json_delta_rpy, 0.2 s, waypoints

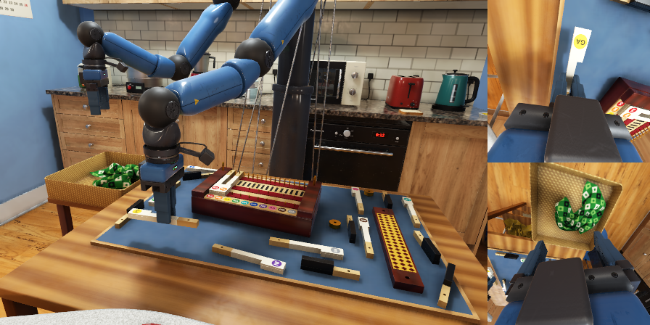R 622 -159 220, 0 0 -100, -50 -87 0, 94. L 651 377 80, 0 0 -100, -78 -63 0, 13. Base. Camera 886 913 401, -60 -73 -33, -78 63 3

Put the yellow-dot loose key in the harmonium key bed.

{"right": {"position": {"x": 0.3, "y": 0.1, "z": 7.6}, "rotation": {"roll": 0.0, "pitch": 0.1, "yaw": 0.0}}, "left": {"position": {"x": 0.3, "y": 0.0, "z": 7.6}, "grip": 0.07}, "base": {"forward": 0.2, "left": 0.0, "turn_left": 0.0}}
